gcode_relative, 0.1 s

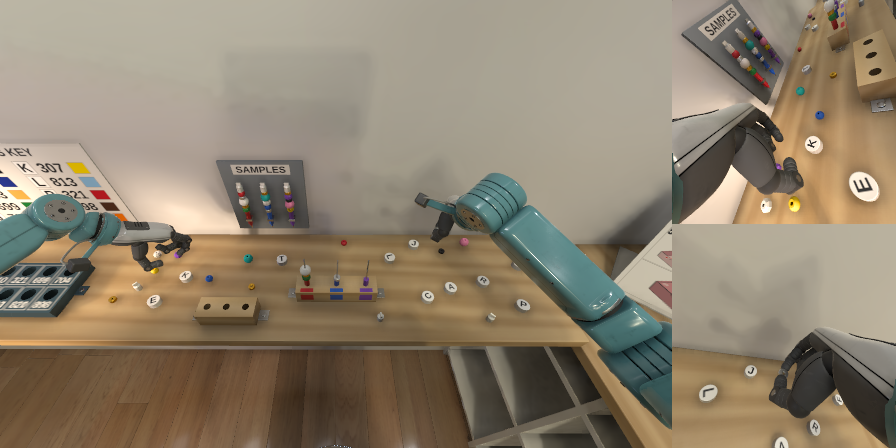R 544 -229 112, 11 18 -98, 86 -51 0, 3, tips 18 34 106, 18 58 108, 6 45 63. L 515 391 46, -1 -4 -100, -66 75 -2, 18, tips 17 -24 106, 17 -70 108, 6 -43 74. Base. Head 0 45. Camera 135 0 548, 71 0 -71, 0 -100 0

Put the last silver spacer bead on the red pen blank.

T1 G91 G1 X-7.2 Y22.5 Z6.1 A0.1 B0.1 C3.1 S0.0
T1 M100 (thumb) -0.1 -1.9 0.9
T1 M100 (index) 0.0 0.8 1.0
T2 G91 G1 X2.6 Y17.8 Z-5.5 A0.6 B0.0 C-3.0 S18.6
